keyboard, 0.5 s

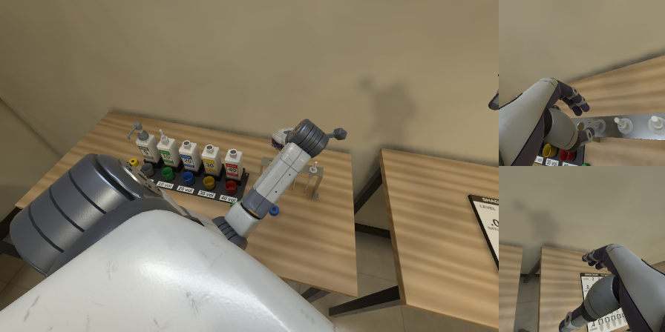R 417 201 321, 0 100 0, 69 0 72, 96, tips 15 -12 123, 21 106 124, 4 106 125, -13 107 122, -28 104 102. L 127 552 479, -1 100 6, 22 6 -97, 26, tips 15 -26 124, 23 -67 126, 7 -68 125, -10 -40 66, -22 -39 60. Base. Head 44 52. Camera 774, 0 79 61, 100 0 0

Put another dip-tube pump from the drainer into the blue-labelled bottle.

L> d1 f43 x6 thumb 0 -5 -1 index 0 3 -1 middle 0 3 -1
